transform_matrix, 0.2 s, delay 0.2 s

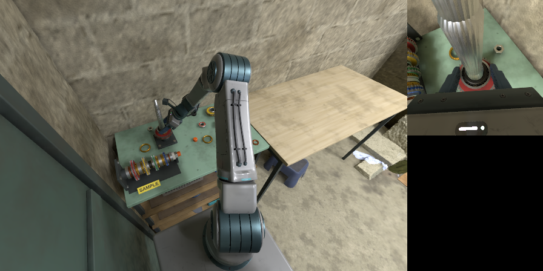R 648 55 100, 28 66 -70, 92 -39 0, 59. Camera -6 117 747, 60 -28 -75, -42 -91 0
matrix: 0.277 0.920 0.276 0.648 0.644 -0.391 0.657 0.055 0.713 -0.004 -0.701 0.100; gripper: 0.059

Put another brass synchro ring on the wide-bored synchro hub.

matrix: 0.277 0.920 0.276 0.646 0.645 -0.391 0.657 0.050 0.713 -0.004 -0.701 0.100; gripper: 0.072
